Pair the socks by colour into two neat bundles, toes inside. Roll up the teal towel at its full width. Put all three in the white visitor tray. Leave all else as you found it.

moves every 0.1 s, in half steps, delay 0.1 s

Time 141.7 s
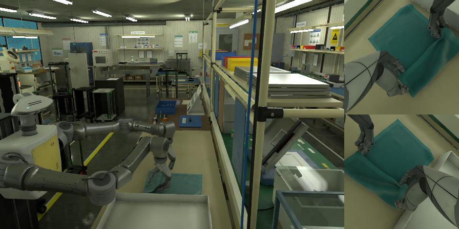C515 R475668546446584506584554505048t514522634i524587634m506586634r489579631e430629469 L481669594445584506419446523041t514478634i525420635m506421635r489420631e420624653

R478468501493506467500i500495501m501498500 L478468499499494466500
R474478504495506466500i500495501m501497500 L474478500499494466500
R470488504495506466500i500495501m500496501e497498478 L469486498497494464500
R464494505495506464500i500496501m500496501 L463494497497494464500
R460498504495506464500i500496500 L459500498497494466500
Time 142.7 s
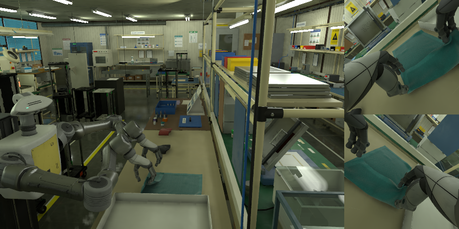C515 R462665548504600500600496492040t514522634i525578636m506579635r489580631e429630462 L467665594504600499401504514041t514478634i525421635m506421635r489420631e398628674

R470528502496504474500i500501500e506468511 L467530497496496474500
R480548501498502484500e503486510 L479550497498498484500
R490540499499500492500 L492540497
R496516499i500501500 L498516498502500498500
hold
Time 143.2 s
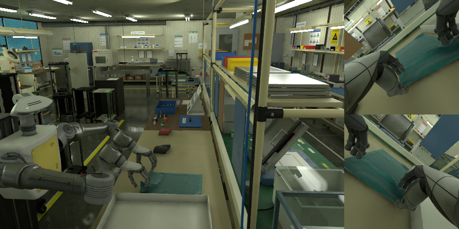C515 R458673549522598498597478490040t514522634i525579636m506579635r489580631e430626464 L463673593521598497403521511041t514478634i525421635m506421635r489420631e389637678

hold
R498516498500502500500t500501500i500497500m500498500r500499500 L504518497t500499500i500501500m500502500r500502500
R499534496t501505500i500494500m500495500r500495500 L512536496t501496500i500505500m500505500r500505500
R501542496m500495500 L515542494m500505500
R501534496i500494500m500495500r500495500 L513534494500500498500t501496500i500505500m500505500r500505500
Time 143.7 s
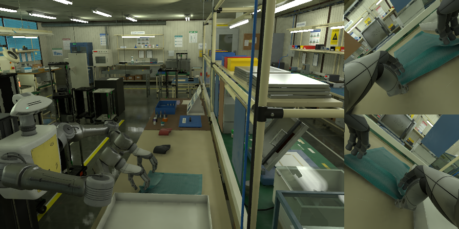C515 R458677549521598498597478489035t514524634i525575636m506576635r489577631e430628465 L464678593521598498403521511036t514476634i525423635m506424635r489423631e390640677

R499522496499500496500t501504500i500494500m500495500r500495500 L510520497499500496500t501497500i500505500m500505500r500505500
R500508498499500494500i500494500m500495500 L504508497499500494500t500497500i500505500m500505500r500505500
R504506497499500494500t500503501i500493500m500495500r500495500 L504508499499500494500i500505500m500505500r500505500
R506506497499500494500t501503501i499493500m500495500r500495500 L506508499499500492500t500497500i500505500m500505500r500505500
R506508497499500492500t501504500i499493499m500494499e501498504 L508508499499500490500t500497500i500505500m500505500r500505500
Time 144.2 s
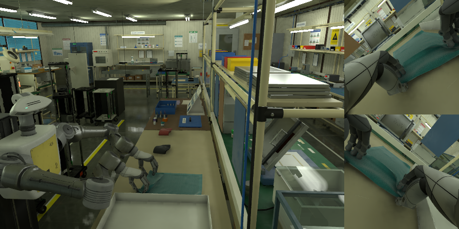C515 R458680549525597497596475489022t515529634i525567636m506569636r489570631e429632465 L466680592524597497404525512025t515472634i525431635m506431635r489431631e389645676

R506508497499500490500t501505500i500492499m500494500r500495500 L506508499499500490500t500497501i500505500m500505500r500505500
R506508497498500488500t501505500i500493499m500495500r500495500 L506508499498500488500i500505500m500505500r500505500
R504508497498500486500i500494500m500495500r500495500 L506508499500500486500t500497501i500505500m500505500r500505500
R504508497497500482500t501505500i499494500m500494500r500495500 L504510499499500482500t501496501i500505500m500505500r500505500
R504510497497502480500t501505500i500494499m500494499r500495500 L504510499497500478500t501496501i500506500m500505500r500505500
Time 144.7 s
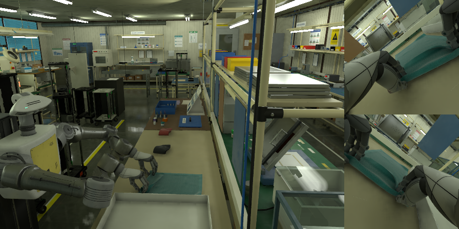C515 R459680549536593496593464489009t516535634i525559636m507562636r489562631e429632466 L468680592536593496407536512010t516465634i525439636m506439636r489439631e386649676

R506510497497502480500t500501500i500492498m500493499r500495500 L504510499497500478500t501496501i500506500m500506500r500505500
R506510497497500482500t500499500m500492499r500495500 L504510499499500482500t501496500i500507499m500507499r500505500
Rr500495500 Lt500501500i500507499m500508499r500505500e492516497
R505508495t501514496i497493497m499494496r500494500 L504506499500498498500t501493498i499507498m500505498r500505500
R508500497499500510500t503527491i495487494m499491494e501490496 L508500499501498510500t502480493i496513495m499508495
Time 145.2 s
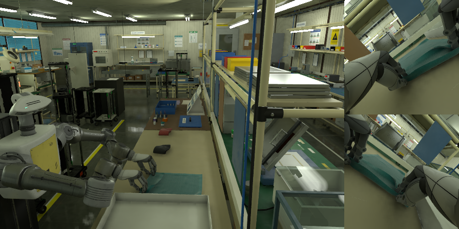C515 R460680549546588495588453490005t516535634i526554636m507559637r489554632e429633468 L468680592546588494412547511002t516462634i526444636m507444637r489447632e383654676

R512492496501500520500t504536484i494481491m499488492e502480486 L512492498503500522500t504468486i495518491m499511493
R514478496502500530500t504534485e501474480 L514480498504500530500t504465484i495521490m499512493
R513472494503502536500t504533485e501472478 L512468498505500536500t504466484
R513468494505502538500t504533485i495479490m499488494 L510466499505500538500t504466484
R514470496505500538500t504534484m499487494 L512468496505500538500t504466484i497522490
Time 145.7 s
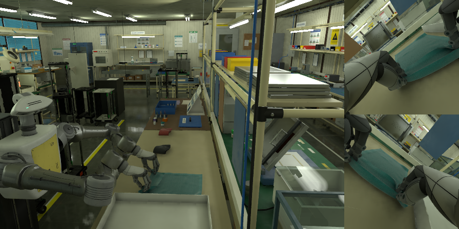C515 R463677548525597497596475488002t517539634i525555636m507559636r489551632e430628465 L471677592524597497404525512000t517460634i523443636m506444636r489449631e391644675

R518472495505498538500t504534484i495479490 L516472496503500538500t504466484
R520476495504500540500t504535484 L518476495504500540500t504466484
R523480495504500540500t504535484i495479490 L520480497506500540500t504466484m499512494
R526484496505500538500t504535484m498487494 L524482497506500540500t504466484
R529488494505500538500t504536484 L526488496505500538500t504465484
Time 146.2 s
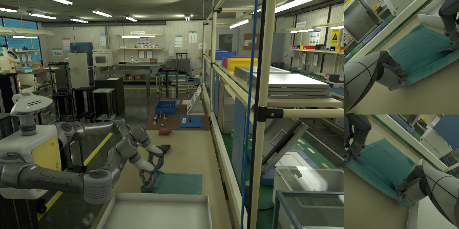C515 R467672548489599501599511488002t516538634i525554636m507558636r489551632e430623462 L474672591490599501401490512000t517460634i525444636m505445636r489449631e404631669

R531490493505500538500t504536484 L527492494505500538500t504465484
R533496493505500538500t505536484e506488525 L527496494505500538500t504465483
R533500493503500536500t505536483 L527498494505500538500t504465483
R532504495503500536500t505536483m500487494 L528504496505498538500t504465483
R532510495505500538500t505537483 L530510496505498538500t504465483
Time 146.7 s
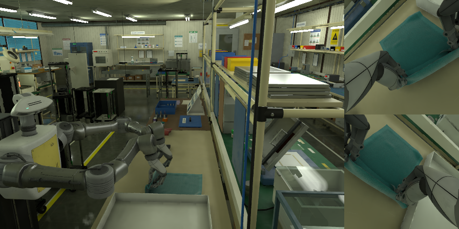C515 R474670547456590505589544489001t516538635i525553635m506557636r489551631e430620466 L481671591456590505411456511000t517460634i525445636m504446635r489449631e417626656

R533518493503500538500t505537483m500488494 L530516496505500538500t504465483
R535520493503500536500t505537483i494480490 L529520494505502538500t504465483
R531522493503500534500t505537483m499488494 L527522494505500534500t504465483
R527522494504500530500t505537483 L524522497504500530500t504465483
R518516495503500522500t505537483 L516514498503500522500t504465483
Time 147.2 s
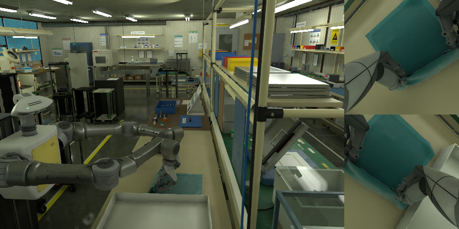C515 R482675546429569508569572492001t516537635i526552635m506556636r489551631e431621483 L488675590429570508431428508000t517460635i525445636m504446635r489449631e429626637

Rt505537483 Lt504465483
Rt505537483 L498498498502500502500t504465483
Rt505537483 Lt504465483
Rt505537483 Lt504465483
Rt505537483 Lt504465483
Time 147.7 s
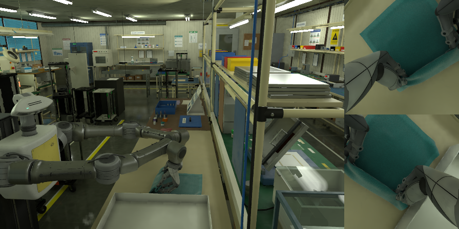C515 R484676546424564509564576493001t516537635i526552635m506556636r489551631e430621494 L489676589424564509437423508000t517460635i525445636m504446635r489449631e433626629

Rt505537483 Lt504465483
R493498497t505537483 Lt504465483
R491498495t505537483 Lt504465483
Rt505537483 Lt504465483
Rt505537483 Lt504465483
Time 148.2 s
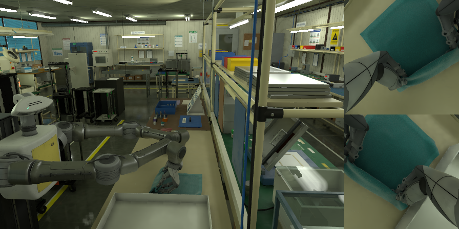C515 R484676546424565509564576493001t516537635i526552635m506556636r489551631e430621493 L489676590424564509436423508000t517460635i525445636m504446635r489449631e433626629

Rt505537483 Lt504465483
Rt505537483 Lt504465483
Rt504536484i494482491m500489494r500501500 Lt504466484i496520491m501509495r500499500
R495494497500500498500t502523491i497494497m501499497r500509501 L498494498500500498500t502480492i498508496m502500498r500491501
R495492497499500496500t499499498i500514501m501512500r500523501 L498490498499500496500t498503498i501487500m502484501r500477501
R497490496499500496500t497482500i502530502m500524500r500527501 L498488498499500494500t497520500i501476500m502472502r500473501
R498484498499500492500t496477500i500525500m500522500r500518500 L500484498499500492500t496524500i500474499m501476500r500482500
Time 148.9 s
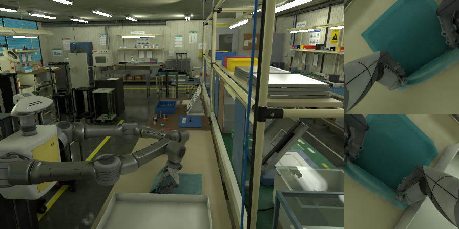C515 R484676546425566509565575493003t517539634i525556636m507560635r489560632e430621492 L489676590425565509435424508001t517459634i524442636m506441635r489440632e433626630

R500470498498500484500t497481500i498520498m499517499r500509499 L502472498498500484500m500485499r500491499e493482519
R499458496498500474500t499493499i498506498m500507499r500506499 L502458498498500474500t499507500i500493500r500494499e487480534
R495452497497500468500m500502500 L496452499497500468500i500499500m500499500e479482548
R492458497497500466500t500501500 L492458499495500464500t500499500
R486472500497500464500 L486472502495500464500
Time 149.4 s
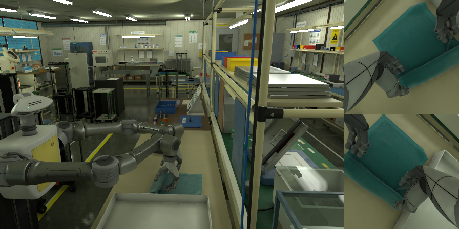C515 R485669545437578507577563491049t513518634i524583635m506584635r489582632e431618481 L490669589437577508423437509049t513482634i525417636m506417635r489418632e429622638

R480488501497500464500m500499500 L480486503495500464500
R474496502497500466500e498496456 L476494499495500464500
R472498500497500466500 L474496500495500464500
R472498500497500464500 L472498502495498466500
R474500500497500464500 L474500502495498464500
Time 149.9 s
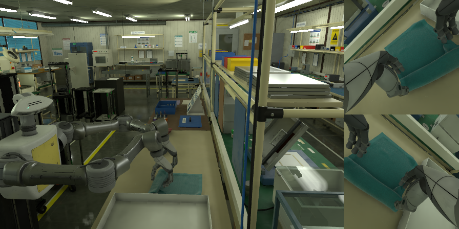C515 R481666546466594504593535489048t513519634i524583635m506583635r489583632e431615468 L487666590466594505407466511048t513481634i525417635m507417635r489417632e419623655

R474500502497500464500 L474500502497500464500
R474500502497500466500 L472502502497500464500
R472502502497500466500 L472502502495500466500
R472502502495500466500 L474502502495500466500
R472502500495500464500 L474502502495500464500
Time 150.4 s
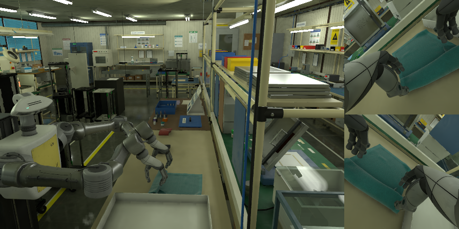C515 R476666546498600501599502488048t513519634i524583635m506583635r489583632e430617462 L482666591498600501401498512048t513481634i525417635m507417635r489417632e407628667

R474506502495500466500 L474508500495500466500
R480526501498500472500e501518508 L478526501496500472500
R486540500499500480500 L486538500499500480500e473542510
R492530499499500490500 L494530499501500490500e486526504
L498512498
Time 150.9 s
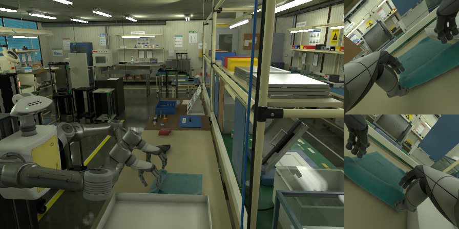C515 R472672547526597497596474489048t513519634i524583635m506583635r489583632e430622462 L477671591525597497404525511048t513481634i525417635m507417635r489417632e397638673

hold
hold
hold
hold
R500498498
R502498498
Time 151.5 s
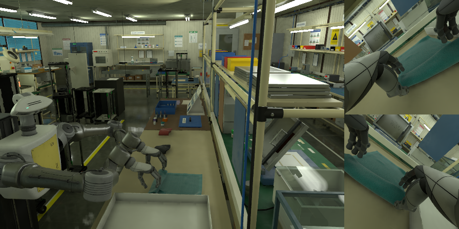C515 R472672547526597497596474489048t513519634i524583635m506583635r489583632e430622463 L477672591526597497404526511048t513481634i525417635m507417635r489417632e396638673

hold
hold
R496500499i500501500r500499500 L498500498m500501500r500501500
R494516499t501503500i500497500m500496500r500496500 L502516498t501496500i500504500m500504500r500504500
R492532499t501505500i500496500m500495500r500494500 L504532497t501495500i500505500m500505500r500505500
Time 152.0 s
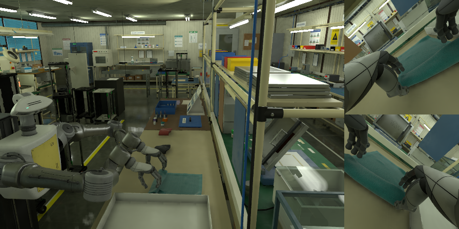C515 R472673547526597497596474489048t513519634i524583635m506582635r489583632e430622463 L477673591526597497404526511047t513481634i525417635m506418635r489417632e396638673

R494540499r500494500 L506540497500502500500m500505500r500505500
R496536499500502498500t501504500i500496500m500495500r500494500 L506534497500502498500t501496500i500505500m500505500r500506500
R496522499t500503500i500496500m500495500r500494500 L506522497499500496500t501497500i500505500m500505500r500506500
R498508498499500496500t500503500r500494500 L504508497499500494500t501497500i500505500m500505500r500506500
R504506497499500494500t500502500i500496500m500495500r500494500 L504508497t500497500i500505500m500505500r500506500
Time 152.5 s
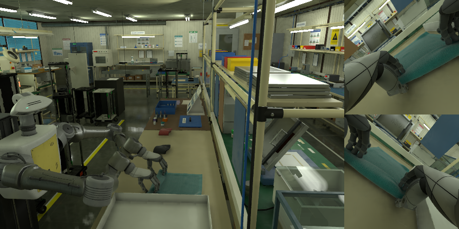C515 R471680547528596496595472488034t515526634i524577635m506574635r489572632e429628463 L479680591528596497405528512032t514475634i525426635m506427635r489427632e395644672

R506506497499500494500t500503500m500495500r500494500 L506508497499500494500t500497500i500505500m500505500r500506500
R506506497499500494500i500496500m500495500r500494500 L506508497499500492500t500497501i500505500m500505500r500506500
R506506497499500492500t500502501i500496500m500495500r500494500 L504508499499500492500t500497501i500505500m500505500r500506500
R506506497499500490500t500502501m500495500r500494500 L504508499499500492500t500497501i500505500m500505500r500506500
R506508497499500490500t500503501i500496501m500495500 L506510499499500490500t501496500i500506500m500505500r500506499
